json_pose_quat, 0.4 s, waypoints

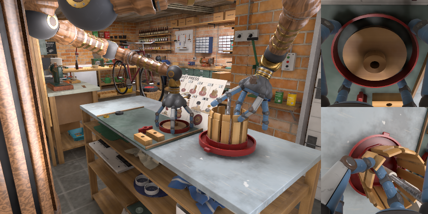R 657 -291 163, -39 23 -89, 52 85 -1, 4, tips 0 -12 179, 128 0 171, 0 12 178, -130 0 170. L 651 91 29, 0 0 -100, 67 -74 0, 167, tips 0 95 179, 93 -1 179, 0 -92 180, -94 -1 180. Base. Camera -117 -721 439, 61 74 -27, 77 -64 -2
{"right": {"position": [0.657, -0.291, 0.163], "rotation": [0.225, -0.266, -0.936, -0.060], "gripper": 0.004, "thumb": [0.000, -0.012, 0.179], "index": [0.128, 0.000, 0.171], "middle": [0.000, 0.012, 0.178], "ring": [-0.130, 0.000, 0.170]}, "left": {"position": [0.651, 0.091, 0.029], "rotation": [0.000, -0.933, -0.359, 0.001], "gripper": 0.167, "thumb": [0.000, 0.095, 0.179], "index": [0.093, -0.001, 0.179], "middle": [0.000, -0.092, 0.180], "ring": [-0.094, -0.001, 0.180]}, "base": [0.000, 0.000, 0.000]}

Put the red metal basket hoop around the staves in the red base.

{"right": {"position": [0.656, -0.291, 0.164], "gripper": 0.007, "thumb": [0.000, -0.014, 0.178], "index": [0.133, 0.000, 0.168], "middle": [0.000, 0.014, 0.178], "ring": [-0.134, 0.000, 0.167]}, "left": {"position": [0.652, 0.076, 0.099], "gripper": 0.153, "thumb": [0.000, 0.084, 0.181], "index": [0.077, -0.002, 0.181], "middle": [0.000, -0.077, 0.181], "ring": [-0.077, -0.001, 0.182]}}
